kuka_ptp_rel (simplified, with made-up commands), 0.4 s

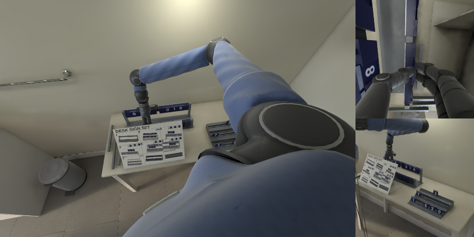R joints 75 46 -99 100 -72 -10 -7, 701 -281 146, -4 4 -100, -85 52 6, 0, tips 0 -11 176, 15 9 178, -15 9 178. Torso joints 885. Base. Head -41 52. Camera 115 -57 953, 46 -40 -79, -65 -76 0

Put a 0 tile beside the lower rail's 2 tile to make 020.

PTP_REL {A1 -0.41, A2 -0.12, A3 -0.09, A4 -0.38, A5 0.40, A6 -0.24, A7 -0.32}
